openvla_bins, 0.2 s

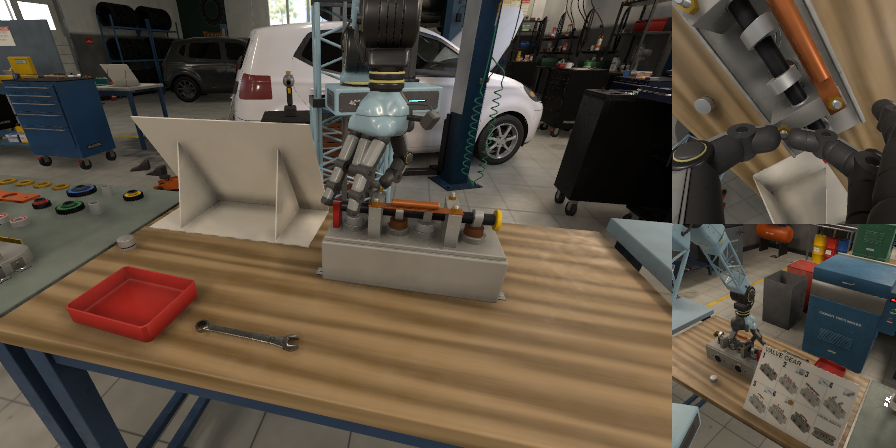R 84 -70 628, 0 89 46, -75 30 -59, 6, tips 0 -16 157, 30 100 174, 0 14 160, -30 106 172. Base. Camera 394, 0 -88 -47

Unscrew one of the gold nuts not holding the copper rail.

128 128 128 127 71 99 0 128 128 128 128 125 130 128 128 128 128 128 128 128 128 128
